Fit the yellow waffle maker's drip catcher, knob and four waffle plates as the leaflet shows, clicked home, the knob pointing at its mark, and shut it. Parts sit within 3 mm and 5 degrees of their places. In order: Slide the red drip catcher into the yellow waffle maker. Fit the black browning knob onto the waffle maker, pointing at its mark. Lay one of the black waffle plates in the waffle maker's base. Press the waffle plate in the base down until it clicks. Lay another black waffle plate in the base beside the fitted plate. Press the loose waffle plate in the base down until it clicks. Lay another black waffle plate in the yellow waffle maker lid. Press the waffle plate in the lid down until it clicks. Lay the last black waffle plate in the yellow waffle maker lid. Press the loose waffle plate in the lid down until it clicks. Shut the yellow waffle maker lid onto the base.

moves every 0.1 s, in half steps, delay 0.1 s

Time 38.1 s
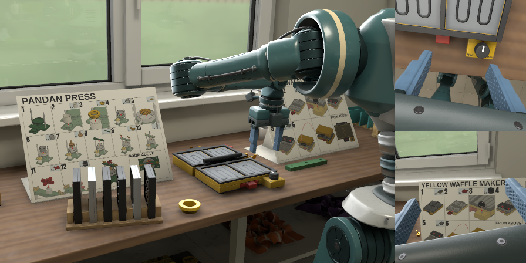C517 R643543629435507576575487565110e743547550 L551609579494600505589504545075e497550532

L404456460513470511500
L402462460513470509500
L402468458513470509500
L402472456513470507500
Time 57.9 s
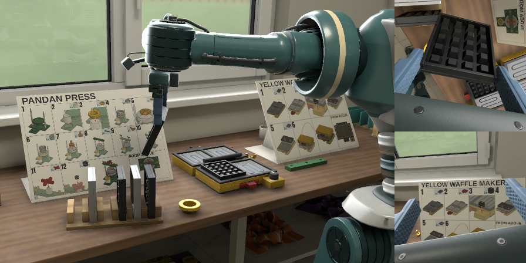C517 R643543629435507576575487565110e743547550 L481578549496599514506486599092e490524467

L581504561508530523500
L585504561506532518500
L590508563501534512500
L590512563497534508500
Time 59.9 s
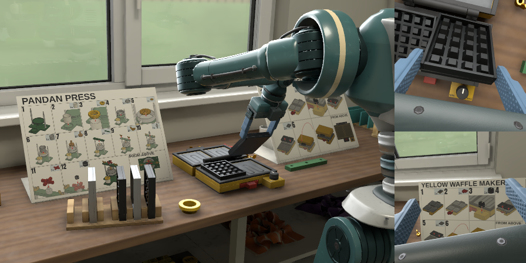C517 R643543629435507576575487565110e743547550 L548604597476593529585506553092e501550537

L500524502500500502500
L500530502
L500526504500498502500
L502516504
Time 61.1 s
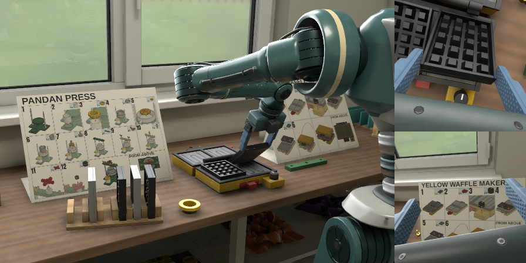C517 R643543629435507576575487565110e743547550 L548614596479592533584500554092e500554534

L509538485498500500490
L507536489498500500490
L505538492498500500490
L504534496498500500490
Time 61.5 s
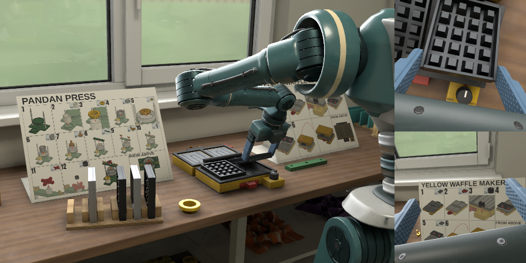C517 R643543629435507576575487565110e743547550 L550621592479592533584500554090e501558533

L502532498498500498490
L500528500498500498490
L500524500
L500522502498500500500
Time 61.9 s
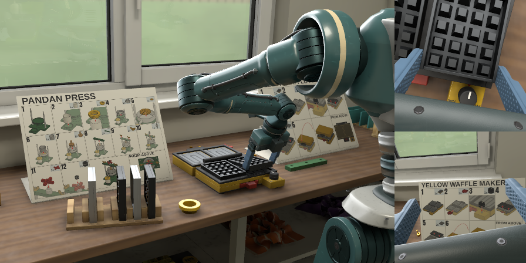C517 R643543629435507576575487565110e743547550 L551626591479592532584500554092e502560532

L500520502
hold
hold
L500500500500500500500
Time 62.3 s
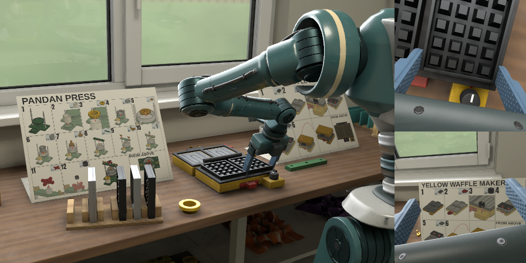C517 R643543629435507576575487565110e743547550 L551629591479592532584500554092e502561532

hold
hold
L500500502
L500498500
hold
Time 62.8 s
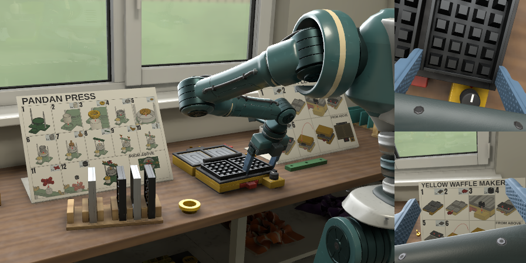C517 R643543629435507576575487565110e743547550 L551629591479592532584500554092e502561532

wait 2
L500500500502500500510
L500500500500500500503
hold
L496502498
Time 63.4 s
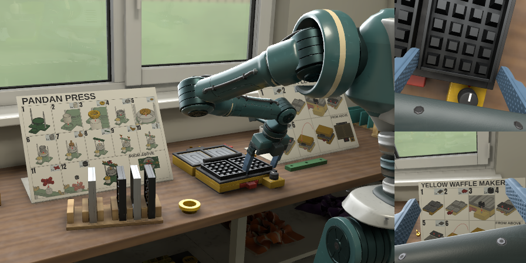C517 R643543629435507576575487565110e743547550 L551629591479592532584500554095e502561532

L500504502
L500500502498500500500
L500492500
L498480504
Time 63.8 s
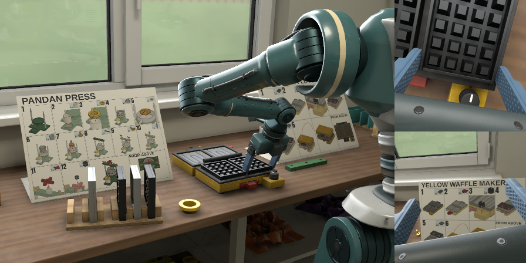C517 R643543629435507576575487565110e743547550 L551629591479593532584500554095e502561532

L495470508
L484472523
L471480543500500500481
L468494549
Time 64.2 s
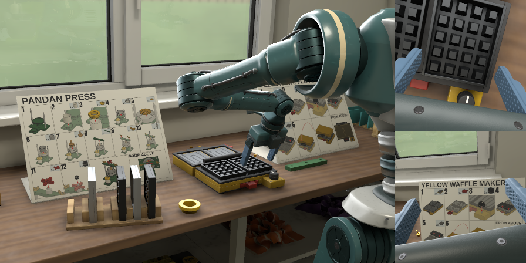C517 R643543629435507576575487565110e743547550 L549623595479593532584501554094e502559533

L475506538500502500500
L486516521
L495520508
L500520500
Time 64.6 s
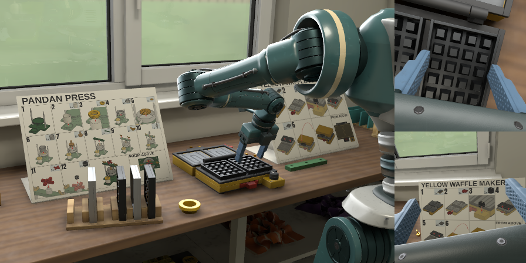C517 R643543629435507576575487565110e743547550 L544625601480593532585501553076e502558534

L500518500
L500522498
L500526498
L500528498
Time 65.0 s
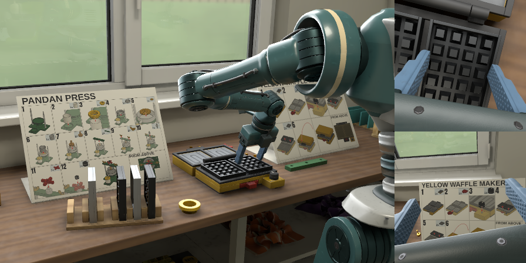C517 R643543629435507576575487565110e743547550 L544626601479592533585500553075e502558534

hold
hold
L500502500
L498476498496498498535
L494442495496492498500
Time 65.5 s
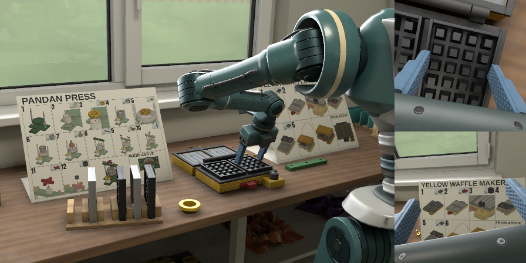C517 R643543629435507576575487565110e743547550 L544626601480593532585500553075e502558534

L487420487494486497500
L476424476489478491500
L461432465487470489500
L442440453491464489500
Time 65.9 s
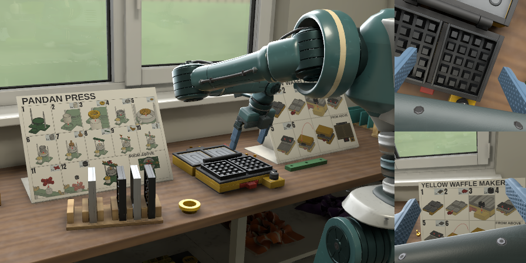C517 R643543629435507576575487565110e743547550 L541611598481595524577500563110e499553533

L431448442495464488500
L420454436501466490500
L416460435505466492500
L412470435510466495500
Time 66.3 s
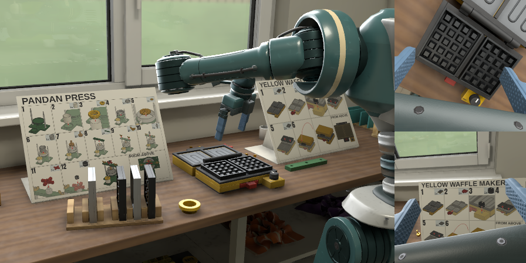C517 R643543629435507576575487565110e743547550 L526600585483597518559495581110e490546519

L410474433512468497500
L410480431510470497500
L410482431510470495500
L410488429505470492500
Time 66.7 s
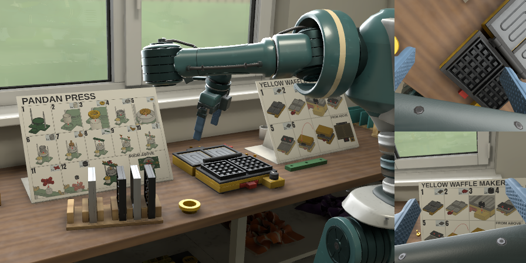C517 R643543629435507576575487565110e743547550 L507594571481596521538487591110e485537495

L412492429499470488500
L414496429494470482500
L416498429492472477500
L420502431490474473500e516478448
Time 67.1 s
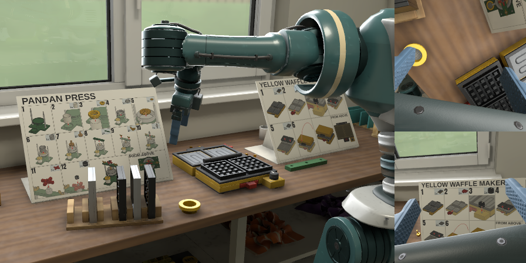C517 R643543629435507576575487565110e743547550 L488593556487598518516484597110e487526475

L422504432489476471500e513490463
L426506436491478469500
L428508438491480469500
L431512440491480467500
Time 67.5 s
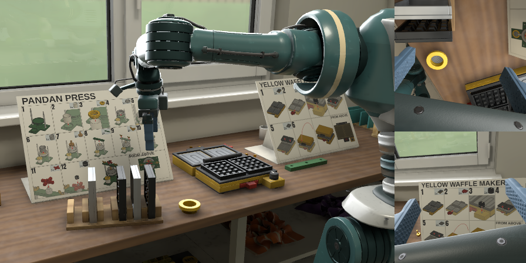C517 R643543629435507576575487565110e743547550 L472594542507599510496490599110e490523467

L433516439493480466500
L433526441495480468500
L435532443495482470500
L450538458496488478500
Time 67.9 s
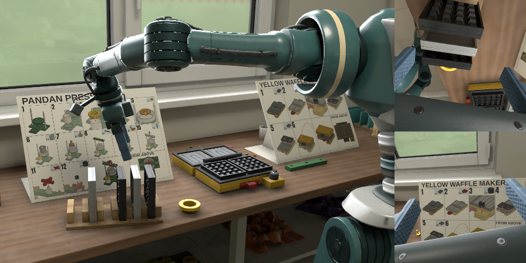C517 R643543629435507576575487565110e743547550 L458598529530595509480497598110e489524469

L468538475497496488500
L485524487
hold
hold
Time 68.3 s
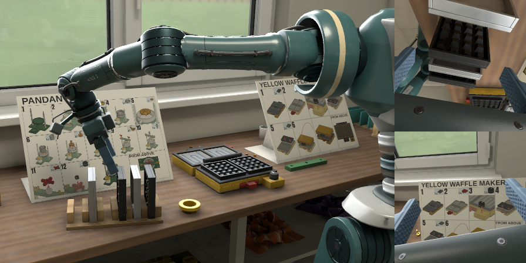C517 R643543629435508576575487565110e743547550 L452604525537592509477500597110e487528476

hold
L504514502500498502494
L508528503
L512534505500500502500
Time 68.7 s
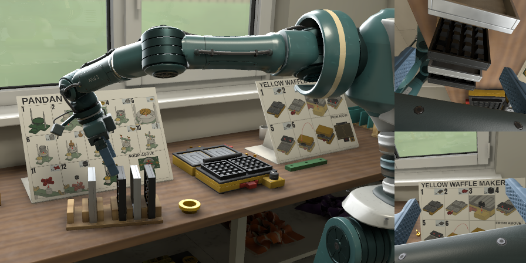C517 R643543629435507576575487565110e743547550 L453606525536593509476500597105e487528475

L512534505500500502500
L512528503
L508520501
L504510502
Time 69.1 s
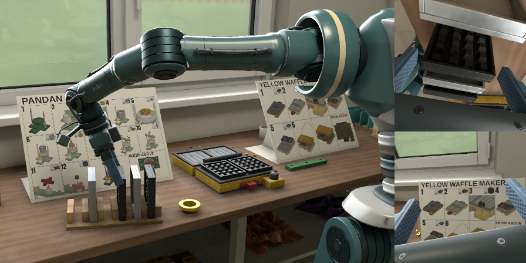C517 R643543629435507576575487565110e743547550 L455612525536593509476500597104e486529476

hold
hold
L500500500500500500480
hold
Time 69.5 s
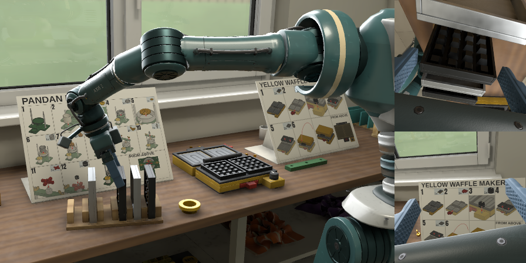C517 R643543629435507576575487565110e743547550 L455613526535593509476500597103e486529476

hold
hold
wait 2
L500476500500500500490
L500448500
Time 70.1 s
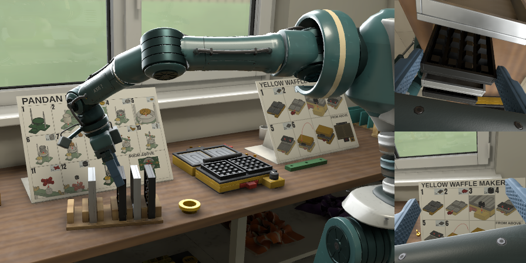C517 R643543629435507576575487565110e743547550 L455613526535593509476500597092e486529476

L500416500
L500398500
L500388500
L506394498500500500500
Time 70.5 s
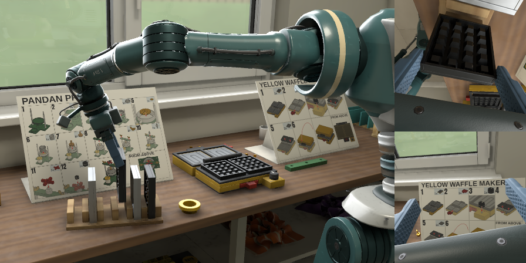C517 R643543629435507576575487565110e743547550 L455597526535593509476500597092e488525471

L531416483501504510500e523480444
L560442473504506518500e539470418
L577462489504510526500
L580474517505516530500
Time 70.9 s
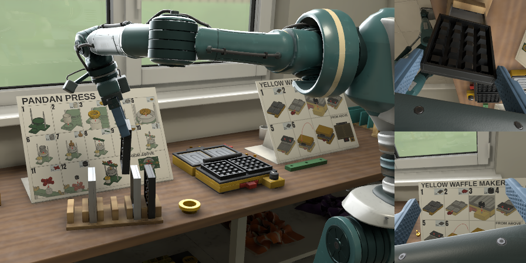C517 R643543629435507576575487565110e743547550 L461580523528595509478497598092e493520460

L572482544505518532500
L561488555505518532500
L555492560507520532500
L552494564507522532500
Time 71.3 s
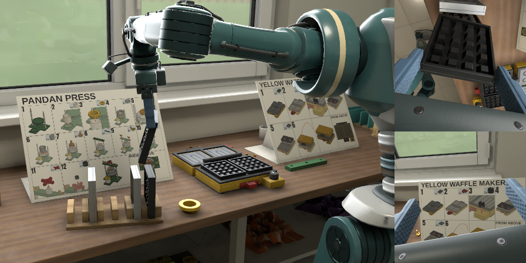C517 R643543629435507576575487565110e743547550 L476575529506599510491491599092e497516453

L548498568507522530500
L546500572507522530500
L547502576506524528500
L545506578506526526500
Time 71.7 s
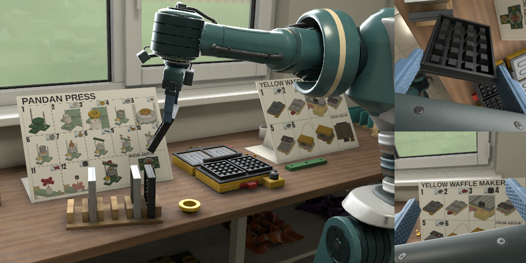C517 R643543629435507576575487565110e743547550 L487575544485598515510487599092e493519461

L547510586504530522500
L548514592499532516500
L548520598493534511500
L544524599490534505500
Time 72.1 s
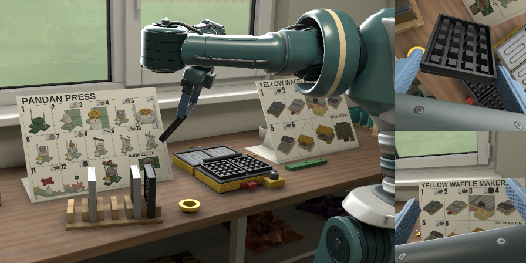C517 R643543629435507576575487565110e743547550 L497577562474594521533488594092e486528480

L540530597490534503500
L537536599492536505500
L528542598497536506500
L520546595502536506500e518528571
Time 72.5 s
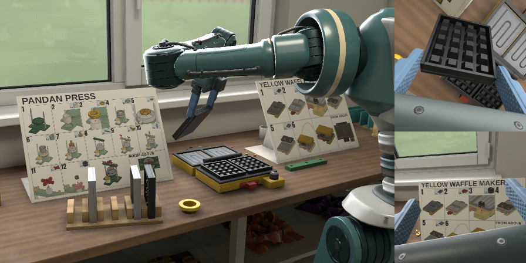C517 R643543629435508576575487565110e743547550 L505584583476595520556496583092e486540505

L511550587509536507500
L503554582515536509500
L496556571519532508500
L489554563519530506500
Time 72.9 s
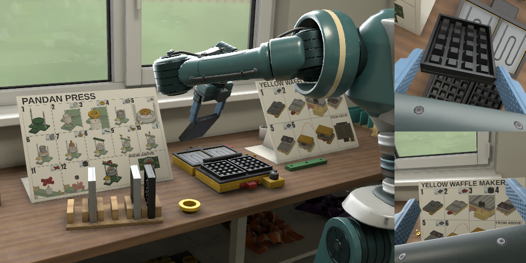C517 R643543629435508576575487565110e743547550 L508594602477593531575497566092e490546517

L488546547514520503500
L487540531510508501500
L489524517506502499500
hold
